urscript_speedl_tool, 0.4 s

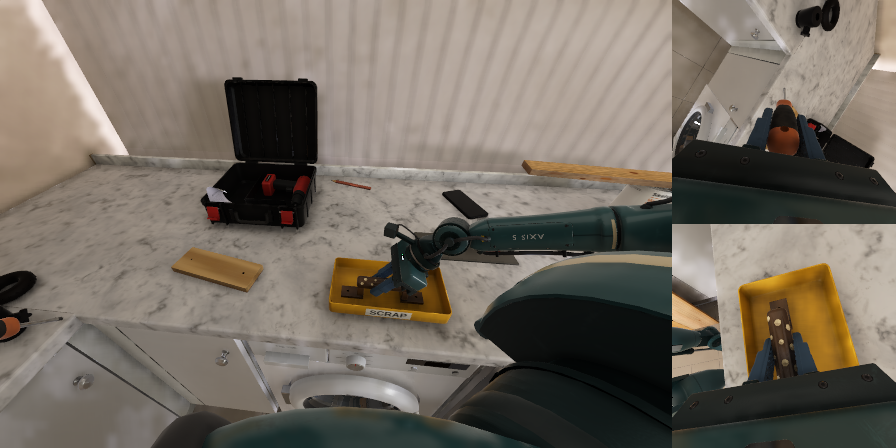R 95 474 350, -59 80 6, 11 1 99, 25. L -424 273 132, -30 77 57, -27 -64 72, 32. Base. Head -28 39. Camera 521, 0 64 77, 100 0 0

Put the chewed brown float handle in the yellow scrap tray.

speedl(in_tool([-0.005, 0.001, 0.007, 0.00, 0.00, 0.00]), a=5) # right
rq_move(254) # right
speedl(in_tool([0.000, 0.000, 0.000, 0.00, 0.00, 0.00]), a=5) # left
rq_move(255) # left
set_base([0.000, 0.000, 0.000])
set_head([0.00, 0.00])
